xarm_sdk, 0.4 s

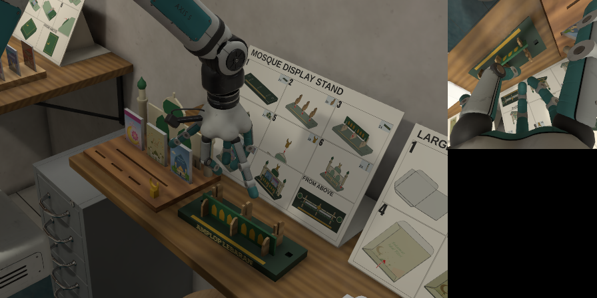R 580 -39 146, 9 1 -100, 100 3 9, 20, tips 0 -18 147, 113 -37 129, 10 15 147, -11 15 147, -112 -36 130. Base. Camera -108 -725 811, 59 59 -54, 73 -69 4
arm.set_servo_cartesian([579.8, -38.9, 145.6, 174.8, -0.6, 92.0])
arm.set_gripper_position(107)
arm.move_thumb(0.0, -17.7, 146.7)
arm.move_index(112.8, -36.8, 129.2)
arm.move_middle(10.3, 14.6, 146.6)
arm.move_ring(-10.6, 14.8, 146.8)
arm.move_little(-111.8, -36.0, 130.3)
base.move(0.0, 0.0, 0.0)

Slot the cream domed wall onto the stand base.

arm.set_servo_cartesian([592.4, 51.8, 169.9, 175.5, -0.4, 91.3])
arm.set_gripper_position(108)
arm.move_index(113.1, -36.9, 128.9)
arm.move_middle(10.4, 14.3, 146.6)
arm.move_ring(-10.6, 14.4, 146.8)
arm.move_little(-113.2, -36.4, 128.8)
base.move(-0.1, -0.2, 0.0)
